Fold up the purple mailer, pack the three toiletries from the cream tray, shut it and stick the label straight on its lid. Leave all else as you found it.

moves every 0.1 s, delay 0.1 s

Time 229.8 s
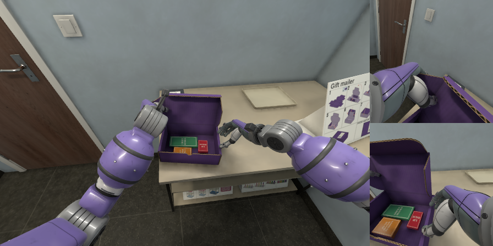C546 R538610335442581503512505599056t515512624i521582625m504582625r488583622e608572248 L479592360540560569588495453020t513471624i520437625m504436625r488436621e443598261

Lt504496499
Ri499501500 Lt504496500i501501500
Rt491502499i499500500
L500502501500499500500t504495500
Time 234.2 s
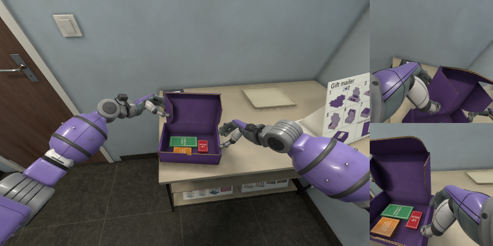C546 R539611335442582504512504599057t518511624i521583625m504582625r488583622e608572248 L485594360590542495495500400044t515487624i521428626m504428625r487427621e414581268

L508501502i500513500m500512500r500512500
L506500502t501493500i500502499m500499500r500504500
L504500502t501491500m500496500
L504501502t501487499i500501499m500500499r500501500
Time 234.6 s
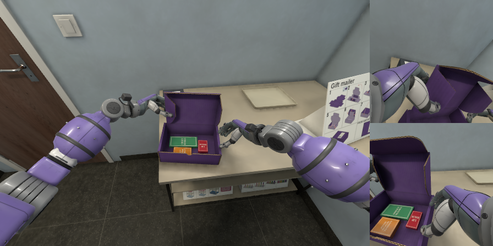C546 R539611335442581504512504599057t518511624i521583625m504582625r488583622e608572248 L488594360590542495494500400033t514486624i521439625m504437625r487439622e416581269

L503501502r500504500
L502501502
L502501502t501493500i500506499m500503500r500504500
L502501502t501492499i500506499
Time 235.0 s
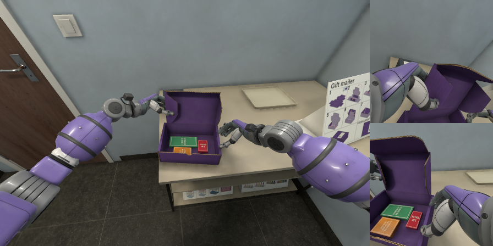C546 R539611335442581504512504599057t518511624i521583625m504582625r488583622e608572248 L489594361591542495495500400025t515479624i521439625m504438624r487442622e416581270

Lt501490499i500507499m500503500r500502500
L501501501t501489498i500507498m500504499r500503500
L501501501t501489498i500508498m500504499r500503500
Lt501489497i500508497m500504499r500503500
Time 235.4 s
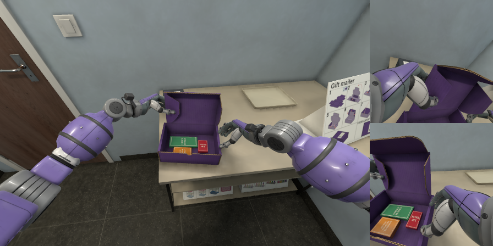C546 R539611335442581504512504599057t518511624i521583625m504582625r488583622e608572248 L489594361591542495495500400014t515472623i521444624m504442624r487445622e417581270

Lt501490498i500508498m500504500r500503500
Lt501490498i499508498m500504500
Lt500490498i499508498r500502500
Lt500489497i499509497m501504499r500503500
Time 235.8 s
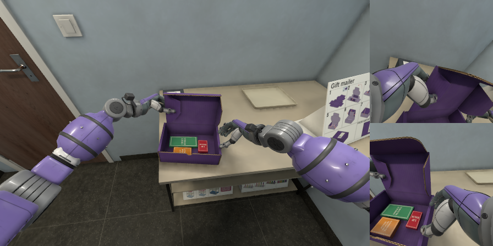C546 R538611335442581504512504599057t518511624i521583625m504582625r488583622e608572248 L489594361591542495495500400005t515467623i521448624m504447624r487448622e417581270

Lt500491498i500508498r500503500
L498501501t500496499i500503499m500501500r500501500
L496501500t501500500i500499500m499499500r500498500
L495501500t500501500i500498500m499498500r500497500
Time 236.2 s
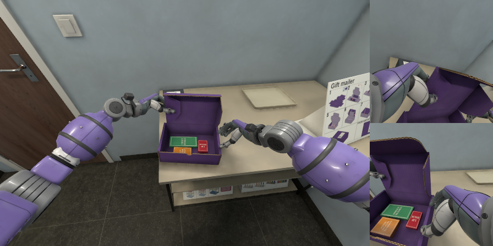C546 R538611335442581504512504599057t518511624i521583625m504582625r488583622e608572248 L489594361591542495495500400005t515468624i521447625m504448624r487450622e416581270

L495501501t500502500i500498500m500497500r500497500
L495501501t499501499i500498499m500497500r500497500
L494501501t500502499i499497499m500496500r500496500
L494500501t499509500i500485500m500486501r501489500
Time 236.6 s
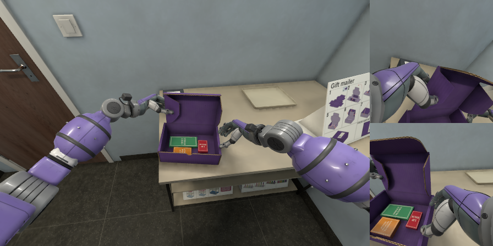C546 R538611335442581504512504599057t518511624i521583625m504582625r488583622e608572248 L487595361590542495495500400013t516472624i521444625m504445624r487446622e416581270

L493500501t499516500i499479499m500486500r500478500
L492501500t499523500i500476500m500483501r500476500
L491501500t500527498i500481500m500480500r500482500
L488501501t501524498i501488501m500481501r500484499
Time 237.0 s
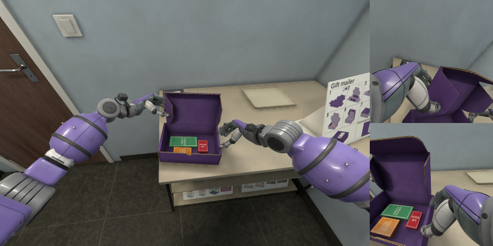C546 R539611335442581504512504599057t518511624i521583625m504582625r488583622e608572248 L484594360590542495495500400054t515492624i520419625m504427625r487423622e414581269

L485501501t501508500
L479501501t501496501
L473500502t500491502r500498500
L474486501501501504500t500492501
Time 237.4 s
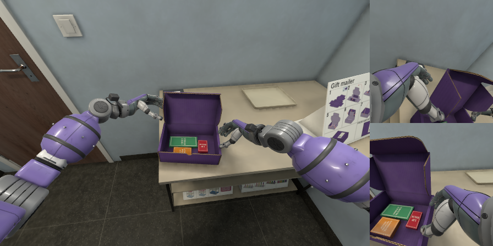C546 R538611335442581504512504599057t518511624i521583625m504582625r488583622e608572248 L476594360590542495495500400078t516504624i521411625m504411626r487410621e412580267

L482466498501502511500t499494500
L486453497501503514500
L488453496501503515500t500498500e479464510
L499456498501502515500t500499500
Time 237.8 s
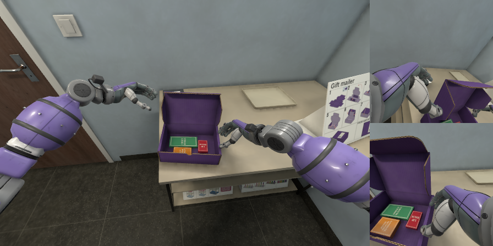C546 R538611335442581504512504599057t518511624i521583625m504582625r488583622e608572248 L468580359583556493492500400071t515496624i521411625m504411626r487410622e404571268

L516464499501500514500
L531468502501498514500
L539474504501497514500
L545480506501498512500
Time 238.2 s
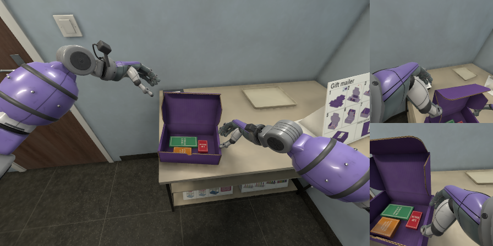C546 R538611335442581504512504599057t518511624i521583625m504582625r488583622e608572248 L478564359567575496493500400070t515496624i521411625m504411626r487410622e405558279

L548488507500499510500
L549495509499499508500
L550499510499499506500
L549501510499500505500
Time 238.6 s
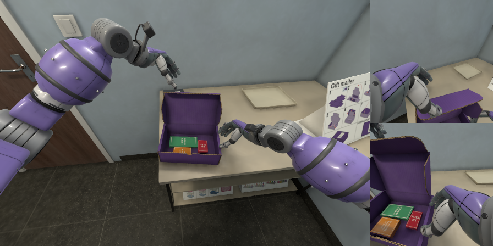C546 R538611335442581504512504599057t518511624i521583625m504582625r488583622e608572248 L496561362558582496495498400070t515496624i521411625m504411626r487410622e417555289

L549502510499500505500
L534502508499500503500
L515501504
L501500502500500500500
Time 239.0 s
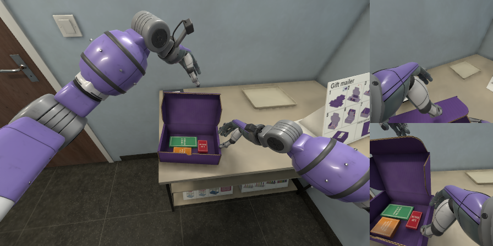C546 R538611335442581504512504599057t518510624i521582625m504582625r488583622e608572248 L513561365553585494495496400070t515496624i521411625m504411626r487410622e433552298

L498500501
L499501500
L500511494500500502500e494503498
L500524486501501505500e491508495
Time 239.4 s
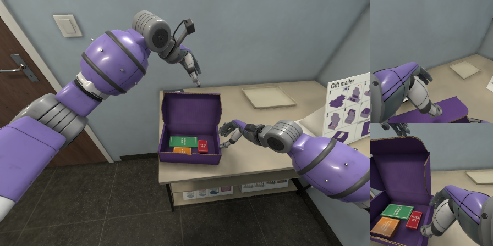C546 R538611335442581504512504599057t518511624i521583625m504582625r488583622e608572248 L513561365553585494495496400070t515496624i521411625m504411626r487410622e434552298

L499527476502502507500
L499521466502502507500
L500521461502503508500
L500524463502504509500
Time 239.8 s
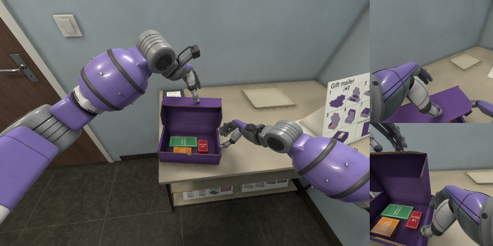C546 R538611335442581504512504599057t518511624i521583625m504582625r488583622e608572248 L512573350542591496492499400070t516495624i521411625m504411626r487410622e428557294

L501529466503505509500
L502532469504505510500
L502536475505505510500
L502540482506505510500t498500500e498513492
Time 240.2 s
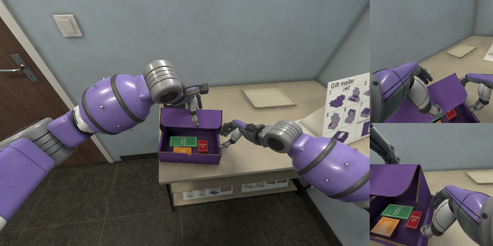C546 R538611335442581504512504599057t518511624i521583625m504582625r488583622e608572248 L513584338530595499486503401070t516496624i521411625m504411626r487410622e426562291

L502538490508504508500e499513492
L501533496510502505500e499515491
L500523499508500502500e499512492
L500510501503500501500m501501499
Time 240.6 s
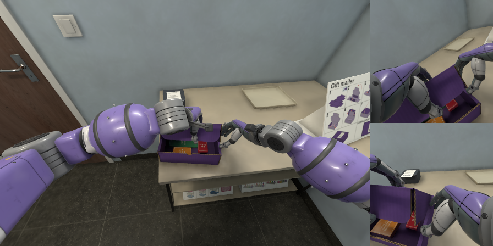C546 R538611335442581504512504599057t518511624i521583625m504582625r488583622e608572248 L513598334520597510481514403073t515498624i521410625m504410626r487410622e426568288

Lt498497500
Lt498496501i499501500m500502500
L499503502500500500500m500502500
L499507500503500499500t498495500i499502500
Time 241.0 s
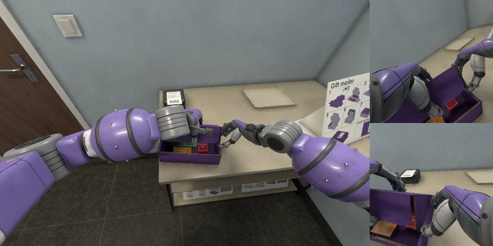C546 R538611335442581504512504599056t518511624i521583625m504582625r488583622e608572248 L513599334520597512481516403073t515498625i521410625m504410625r487410622e425569287

L499513497508500498500t499497500i500502500r500503500
L498517494511500498500t500493500i500505500m500502500r500506500
L498517492512500498500m500502501
L499513494508500498500r500501500
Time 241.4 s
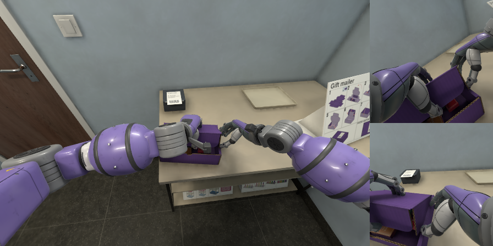C546 R538611335442581504512504599056t518511624i521583625m504582625r488583622e608572248 L513604332522594525481529406070t515496624i521411625m504411624r487412622e423573283

Lr500501500
Lt500498500i500502500m500502500
Lt500499500m500501500r500501500
Lt500501500i500501500
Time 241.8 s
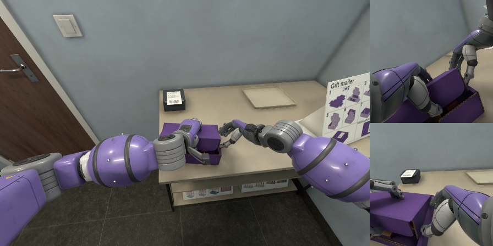C546 R538611335442581504512504599057t518511624i521583625m504582625r488583622e608572248 L513605331523592530482535408069t515495625i521411625m504410625r487412622e422576279

L500502502496499501500
L500503503492499503500i500501500r501500500
L501504504489499504500t499496500
L501505505487499505500t500492500i500503500m500503500
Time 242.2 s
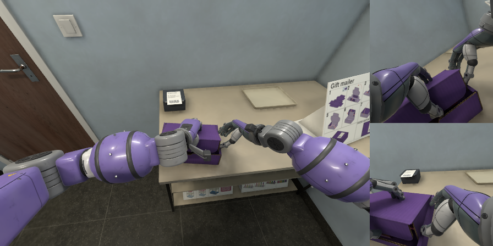C546 R538611335442581504512504599056t518511624i521583625m504582625r488583622e608572248 L513606331521595524481528406073t515498624i521411625m504409625r488412621e423575281

R499504499 L501505505488499506500i500503501r499501500
R502495499 L501505503489500506500t500494501i500502501m500503501e511491512
R513484496i500499500 L500506502489500506500t500496500i500500501e511491511
R525473492t499499500i500499500 L500506502489499507500t500497500i500499500m499501501e512492510
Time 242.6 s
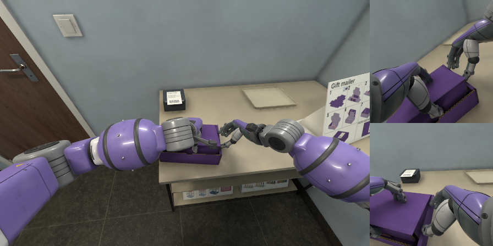C546 R539609334443582503512505599055t516513624i521583625m504582625r488583622e609571248 L513607330513599510480513403071t516498624i521414626m505410624r487413621e428572285

R523479492 L501507502489499507500t500494501m499503501r500501500
R510492497 L501508502489500507500t500488501i500503500m499505501
L501507503489500506500t500485501i500505500r500502500
L501506503489500506500t500488500i500504500m500505500
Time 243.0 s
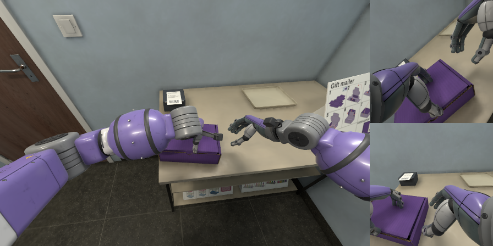C546 R547602332443582504512504599056t515512624i521583625m504582625r488583622e615565244 L513609331503600497480497402066t516493625i521414626m504410625r487413621e433570289

L500505501492500505500t499506499i500495499m500499500r500496500
hold
Li500493500
L500504500t500503500i500494500
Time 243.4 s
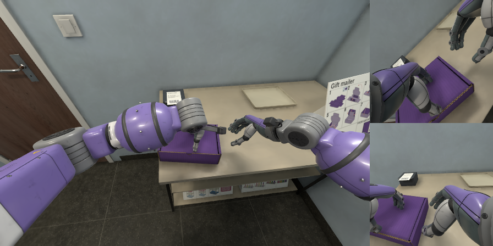C546 R547602332443582504512504599056t515512624i521583625m504582625r488583622e615565244 L513609331498599489481489403067t515494624i521413625m504411625r487410622e437568291

R500501500 Lm500499501
Li500494500
R500500501 L500500501500500500500
hold
hold
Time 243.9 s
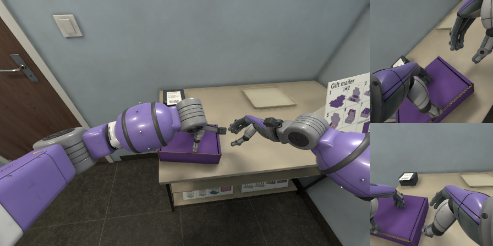C546 R547602332443582503512504599056t515512624i521583625m504582625r488583622e615565244 L513609331498599490480490402072t515496624i521408625m504411625r487410621e437568291

Li500502500
hold
R500501500 L500501500i500503500
L500503499499500500500
R501502499 L500504498498500500500
L500504498
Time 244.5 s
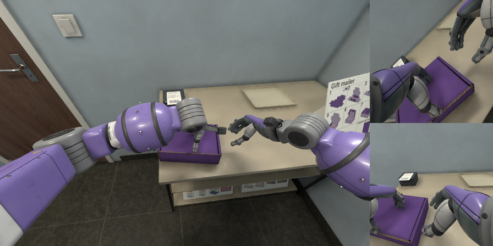C546 R547602332443582503512504599056t515512624i521583625m504582625r488583622e615565244 L513609331498599490481489402070t515496624i521410625m504411625r487410621e437568291

hold
hold
R500500500t500505500i500495500m500495500r500495500 L500491500499499500500t500495500i500505500m500505500r500505500
Rt500511500i500489500m500490500r500489500 L499480502502498500500t500490500i500511500m500511500r500511500
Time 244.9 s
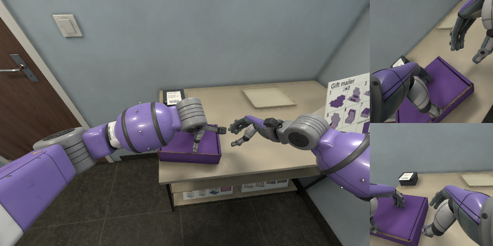C546 R547602331443582503512504599055t515512624i521583625m504582625r488583622e615565243 L513609330498599489481489403070t515496624i521411625m504410625r487410621e437568291

Rt500512500i500488500m500488500r500488500 L498480510508497500500t500489500i500512500m500512500r500512500
Rt500511500i500488500m500488500r500488500 L497489516514496500500t500489500i500512500m500512500r500512500
Rt500509500i500488500m500489500r500489500 L496494519517495499500t500490500i500512500m500512500r500512500
Rt500509500i500495500m500495500r500494500 L496495520517494499500t500491500i500505500m500507500r500505500
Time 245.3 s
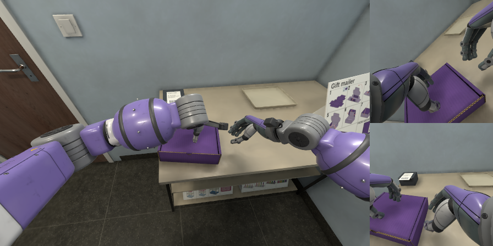C546 R547602331443582503512504599028t515525624i521568626m504567625r488568622e615565243 L512602336498600504486504401043t515483625i521425625m504425625r487425622e437566292

Rt500502500i500495500m500496500r500495500 L496496519517494499500t500492500i500505500m500505500r500505500
Rt500503500 L494496520517494499500t500497500i500503500m500503500e497501499
Rt500502499i500496499 L487500521517495500500t500498500i500502500m500501500e492501497
Rt501511497i500493498m500496499 L480504524517494500500t501490497i500507498m500504499e488504493
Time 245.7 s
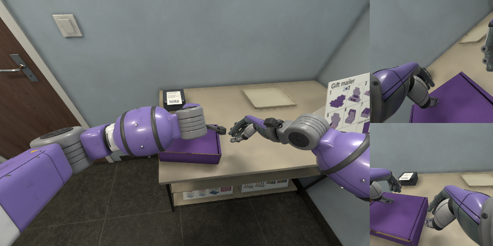C546 R547602331443582503512504599016t515530624i521561626m504562625r488562622e615565243 L510600346498596528495528404028t515475625i521432625m504432625r487431622e435567291

Rt499500500i500499500m500499500 L476508525517494499500t500499500i500501500m500501500e487507491
Rt500505499i500498499m500498499 L476509525517494499500e489508491
Rt499496502i500504501m500501501 L476508525517494499500i500497501e492508492
L478508526517494499500m500499500e495507494
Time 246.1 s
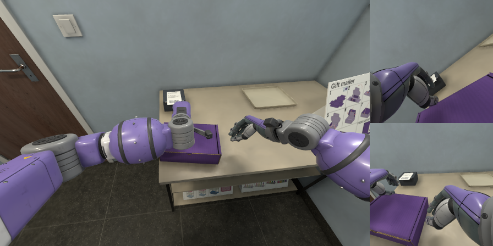C546 R547602331443582503512504599008t515536623i521558624m504560625r488562622e615565243 L499603357495585552503552415024t515473624i521434625m504433625r487432622e431570288

L481511530515495499500
L484513535512496500500
L489516541508498500500
L494517542505500500500e521500506
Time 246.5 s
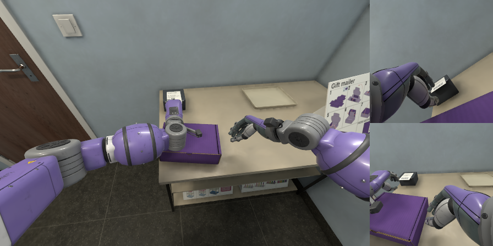C546 R547602331443582503512504599014t515532625i521561625m504561626r488562622e615565243 L491607372491574567509568427026t515474625i521433625m504433625r487432622e431572286

L497511526503500500500e515498506
L499503510
L500500501
hold
